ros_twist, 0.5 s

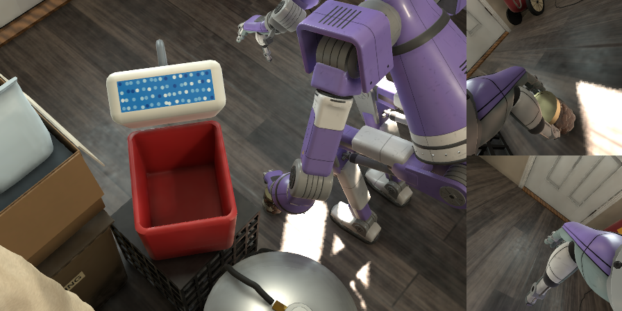R 507 65 484, 0 0 -100, 100 0 0, 96, tips 15 -12 123, 21 106 124, 4 106 125, -13 107 122. L 240 231 114, 0 0 -100, -81 58 0, 78, tips 15 -1 125, 21 -93 125, 4 -95 125, -12 -95 122. Camera -227 946 1755, 35 -38 -86, -73 -68 0

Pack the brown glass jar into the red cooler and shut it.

right_twist: {linear: {x: 0.000, y: 0.000, z: 0.000}, angular: {x: 0.00, y: 0.00, z: 0.00}}
right_gripper: {position: 0.096}
right_thumb: {thumb_x: 0.000, thumb_y: 0.000, thumb_z: 0.000}
right_index: {index_x: 0.000, index_y: 0.000, index_z: 0.000}
right_middle: {middle_x: 0.000, middle_y: 0.000, middle_z: 0.000}
right_ring: {ring_x: 0.000, ring_y: 0.000, ring_z: 0.000}
left_twist: {linear: {x: 0.000, y: 0.000, z: -0.019}, angular: {x: 0.00, y: 0.00, z: 0.00}}
left_gripper: {position: 0.077}
left_thumb: {thumb_x: 0.000, thumb_y: 0.007, thumb_z: -0.003}
left_index: {index_x: 0.000, index_y: 0.000, index_z: -0.002}
left_middle: {middle_x: 0.000, middle_y: 0.006, middle_z: 0.000}
left_ring: {ring_x: 0.000, ring_y: -0.001, ring_z: 0.000}
